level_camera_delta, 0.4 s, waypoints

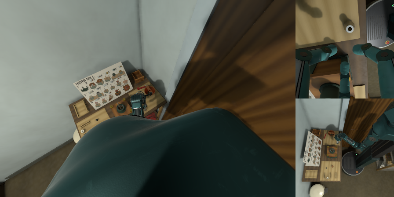R -59 771 331, 0 100 -1, -10 -1 -100, 34, tips 0 -25 152, 22 13 152, -22 13 153. Base. Camera 1699, 0 89 45, 100 0 0

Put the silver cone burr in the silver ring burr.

R529544504500509499499t500500500i500500500m500500500 B500500500
